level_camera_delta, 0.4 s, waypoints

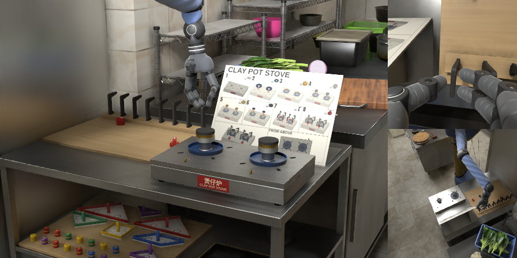R 28 542 2101, 12 99 -9, -84 15 52, 17, tips 0 -20 176, 15 19 178, -15 19 178. Base. Camera 1450, -1 29 96, 100 2 0

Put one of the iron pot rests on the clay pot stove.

R502511501500500500487t500508500i500495500m500494500 B500500500
